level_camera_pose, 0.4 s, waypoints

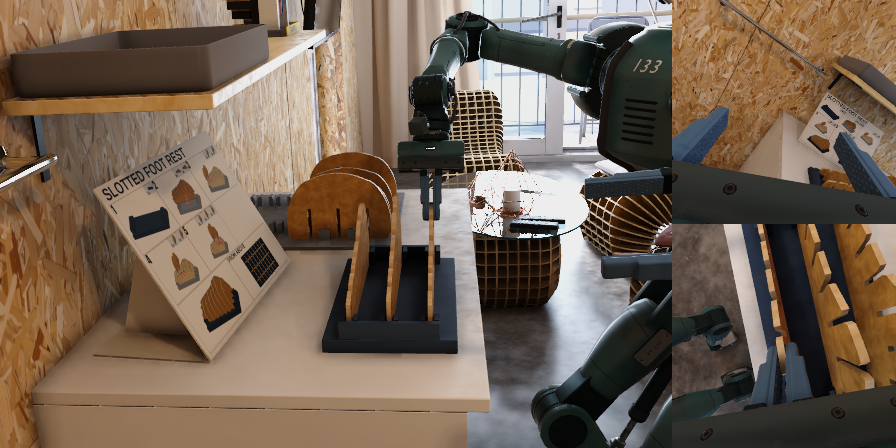R 140 404 1311, -6 91 -41, -99 -1 13, 6. L 245 248 738, -98 7 16, 13 -35 93, 110. Base. Camera 546, -2 30 95, 100 5 0
R535601578494591459401499513006 L561562434402507516513465593110 B500500500

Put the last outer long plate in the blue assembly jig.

R535602578494591459401499513019 L561562435
